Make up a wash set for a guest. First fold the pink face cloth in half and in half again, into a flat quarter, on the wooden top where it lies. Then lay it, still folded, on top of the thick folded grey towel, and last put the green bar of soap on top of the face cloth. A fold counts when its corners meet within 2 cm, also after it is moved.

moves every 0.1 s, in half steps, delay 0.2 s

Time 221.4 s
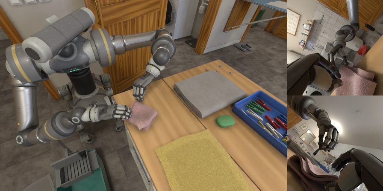C548 R482630332583556501556417501035t513515604i518563605m503564605r489564602l477565592e363660321 L496620347496590457582528550002t513468604i517454606m504454605r489453602l477451592e527599452

R501504498t500504500i500496500m500495500r500497500l500498500
R500504497t500504500i500496500m500495500r500497500l500497500
R497504498i500495500m500495500r500495500l500495500
R497504500t500504500i500496500m500495500r500496500l500495500
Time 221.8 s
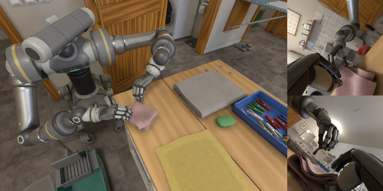C548 R482631332583556500556417500027t513519604i518559605m503560605r489559602l477561592e364660321 L496620347496590457582528550002t513468604i517454606m504454605r489453602l477451592e527599452

R497506500t500501500i500499500m500499500r500496500l500495500
R497506500t500507498i500496499m500498499r500495500l500495500
R497504500t500502500i500497500m500497500r500497500l500498500
R497504500t500503500i500496500m500496500r500497500l500497500
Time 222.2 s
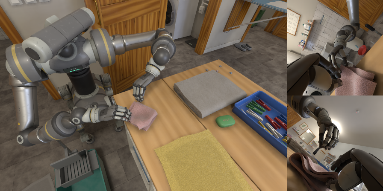C548 R482632332583556500556417500020t513523604i517555605m503556605r489554602l477555592e362660321 L496620347496590457582528550002t513468604i517454606m504454605r489453602l477451592e527599452

R497504500i500496501m500496501
Rt500503500i500497500m500497500
Rm500499500r500497500l500498500
Rt500508498i500495498m500497499r500494500l500495500
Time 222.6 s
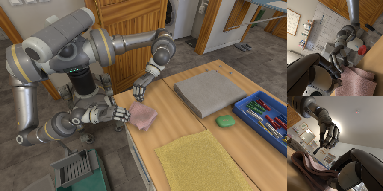C548 R481633332583556500556417500012t513526604i517550606m503551606r489551602l476552592e362661322 L496620347496590457582528550002t513468604i517454606m504454605r489453602l477451592e527599452

Rt501513496i500493498m500496499
R498502499t501513496i500493498l501496500
Rm500497499
Rt501511496i499494498m500497499r500498499l500498500
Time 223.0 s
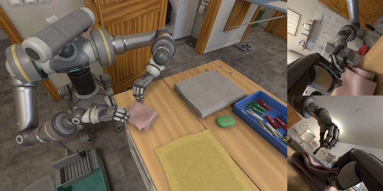C548 R481633332583556500556417500004t513531603i518547605m503549605r489546603l476547592e362661322 L496620347496590457582528550002t513468604i517454606m504454605r489453602l477451592e527599452

Ri499493498m500496499
Rt501511496
Rt501512496r500498500l500499500
Ri500493497m501496498l500499500
R502498501r500498500
R503488502500496503500t501513495i500492497l501499500
R506476505499492507500
R510472510498492509500
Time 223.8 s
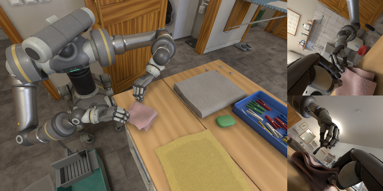C548 R481632332583556501556417500003t513532604i518547605m504548605r489543602l476545592e362659320 L496620347496590457582528550002t513468604i517454606m504454605r489453602l477451592e527599452

R513474516500492510500
R512482517500494510500
R510490516499496507500
R504504514499498504500
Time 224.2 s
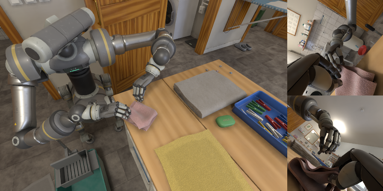C548 R483627334579562505562421504003t514532604i518547605m504548605r489542602l477544592e367652314 L496620347496590457582528550002t513468604i517454606m504454605r489453602l477451592e527598452

R501514508
R499512504
R499504502
hold
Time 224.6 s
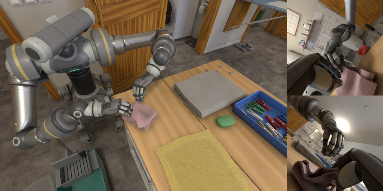C548 R484628337577564506564423505003t514532604i518547605m504548605r489542602l477544592e368653315 L496620347496590457582528550002t513468604i517454606m504454605r489453602l477451592e527599452

hold
R497508498500500503500
R494516498501498506500
R491518498501498506500
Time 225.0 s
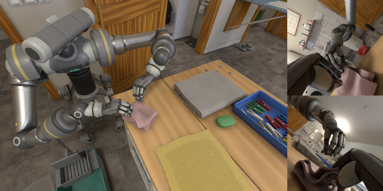C548 R484629337576565506564424505003t514532604i518547605m504548605r489542602l477544592e367653315 L496620347496590457582528550002t513468604i517454606m504454605r489453602l477451592e527599452

R493518499501500506500
R496518499501500506500
R496516499499500504500
R494516498499500504500
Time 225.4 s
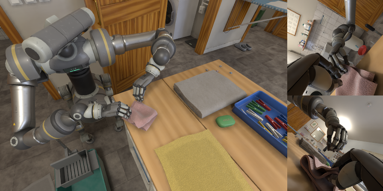C548 R482633337573568506568426505003t514532604i518547605m504548605r489542602l477544592e365652314 L496620347496590457582528550002t513468604i517454606m504454605r489453602l477451592e527599452

R496516499
R498510499500500503500
hold
hold
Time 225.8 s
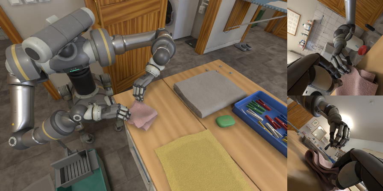C548 R481636336572569506569428505003t514531604i518547605m504548605r489542602l477544592e364652314 L496620347496590457582528550002t513468604i517454606m504454605r489453602l477451592e527599452

hold
L499502502
L491510505497492508500
L483520509490482515500
L471536508488478519500
L463548504486476517500
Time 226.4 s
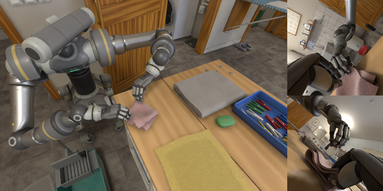C548 R481636336571570506569428505003t514531604i518547605m504548605r489542602l477544592e364652314 L494621348494589455579532553002t513468604i517454606m504454605r489453602l477451592e525600456

L472546496489476514500
L487538494493480509500
L495530496496488505500
R500500500 L498520499
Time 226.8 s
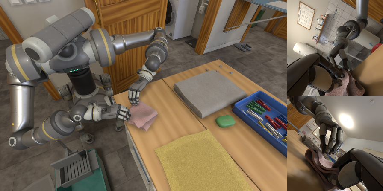C548 R481636336571570506569428505003t514531604i518547605m504548605r489542602l477544592e364652314 L488630348493584446564545562002t513468604i517454606m504454605r489453602l477451592e523601461

R503496502500500497500t500509497i499495498m500498499r500502500l499502500 L500510500
R506492502499502494500t499502500i500500499m499500500r500506500l500504500
R506492502t499494500i500506500m499505500r500509500l500511500
R504494501501500496500t499497500i500503500m500502500l500506500
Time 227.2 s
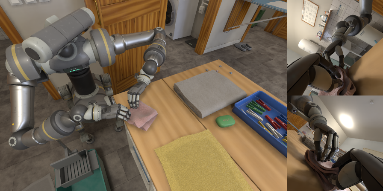C548 R482635337572569506568427505004t514531604i517547605m504549605r489543602l477545592e364653315 L488634348494583445561547564002t513468604i517454606m504454605r489453602l477451592e523601461

R501494498499500494500t499494500i500506500m500505500r500507500l500507500
R497496500499500494500t500497500i500503500m500502500r500504500
R492496504501500496500t500495500i500505500m500505500r500505500l500506500
R486496504501500496500t500498500i500502500m500502500r500502500l500503500
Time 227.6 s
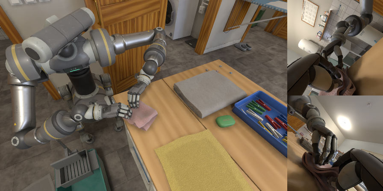C548 R482634337575566505566425505014t513526604i518553605m503553605r489553602l477554592e364654316 L488634348494583445561547564002t513468604i517454606m504454605r489453602l477451592e523601461

R479494504500496497500t500495500i500504500m500505500r500505500l500505500
R472494503500492500500t500497500i500502500m500502500r500503500l500502500
R468496492500486500500t500495500i500505500m500505500r500505500l500505500e456446463
R469496478500482500500t500495500i500505500m500505500r500505500l500505500e448414446
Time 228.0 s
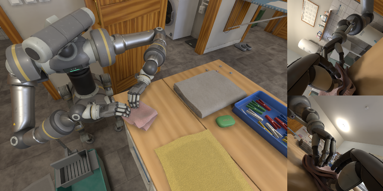C548 R479633337576564507564423506023t512522604i518557605m503557605r489557602l477559592e360653315 L488634348494583445561547564001t513468604i517454606m504454605r489453602l477451592e523601461

R481496470500484500500e461406446 L498500499504500498500
R493498469500488500500 L498502499508500496500
R500500467502488501500 L500502497508500496500
R502498471502488501500 L498498499508500496500
